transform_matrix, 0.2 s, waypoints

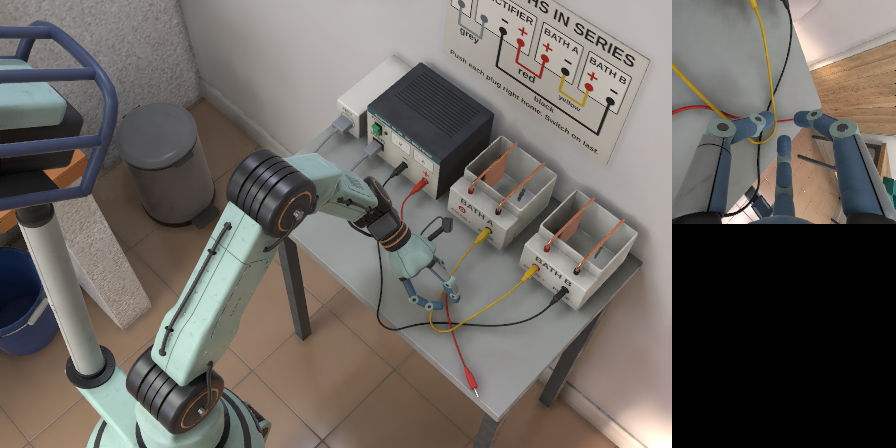R 465 -162 924, 11 -75 -65, -81 -44 38, 27, tips 0 -21 146, 19 11 146, -18 11 146. Base. Camera -132 -551 2391, 33 39 -86, 71 -70 -4
matrix: 0.573 -0.812 0.106 0.465 -0.491 -0.445 -0.749 -0.162 0.656 0.377 -0.654 0.924; gripper: 0.027; thumb: 0.000 -0.021 0.146; index: 0.019 0.011 0.146; middle: -0.018 0.011 0.146
base: 0.000 0.000 0.000

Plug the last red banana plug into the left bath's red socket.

matrix: 0.485 -0.874 -0.019 0.451 -0.587 -0.309 -0.748 -0.189 0.648 0.374 -0.663 0.924; thumb: 0.000 -0.022 0.146; index: 0.019 0.011 0.147; middle: -0.018 0.010 0.146
